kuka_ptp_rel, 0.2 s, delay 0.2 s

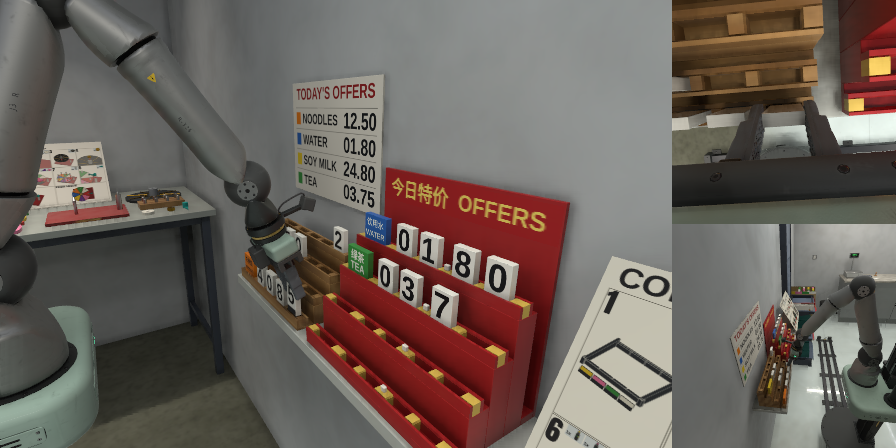R joints -1 14 -9 131 16 16 -22, 481 -41 73, 34 0 -94, 1 -100 0, 35. Torso joints 504. Base. Camera 184 -683 408, 50 82 -28, 85 -52 0

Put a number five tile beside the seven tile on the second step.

PTP_REL {A1 3.87, A2 -2.41, A3 -1.29, A4 -2.73, A5 0.58, A6 5.67, A7 -5.00}
GRIP(25.9)
